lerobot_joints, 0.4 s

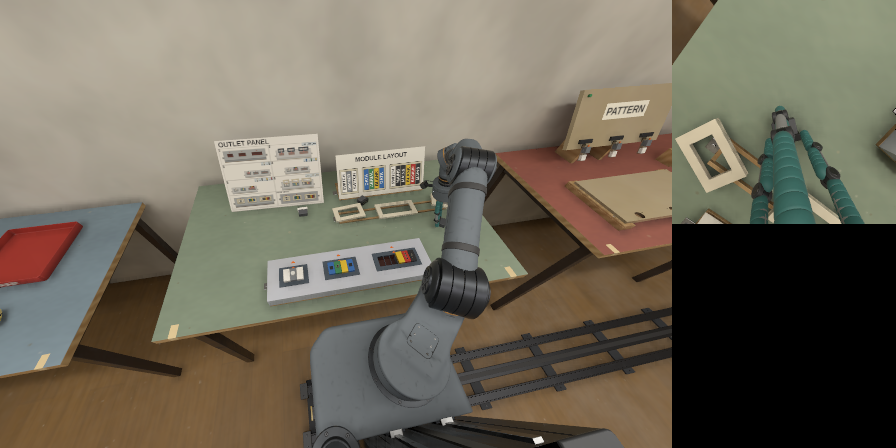R joints 50 -23 60 66 -36 68 61, 541 -398 28, -15 -21 -97, -98 13 13, 53. Torso joints 754. Base. Camera 15 156 762, 62 -11 -78, -17 -99 0
{"j1.pos": 49.8, "j2.pos": -22.9, "j3.pos": 60.5, "j4.pos": 65.6, "j5.pos": -36.3, "j6.pos": 67.7, "j7.pos": 61.0, "grip.pos": 41, "t1.pos": 753.6, "forward.pos": 0.0, "left.pos": 0.0, "turn_left.pos": 0.0}

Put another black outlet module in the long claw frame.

{"j1.pos": 50.5, "j2.pos": -26.5, "j3.pos": 47.9, "j4.pos": 75.4, "j5.pos": -37.0, "j6.pos": 71.0, "j7.pos": 58.0, "grip.pos": 40, "t1.pos": 753.6, "forward.pos": 0.0, "left.pos": 0.2, "turn_left.pos": 0.0}
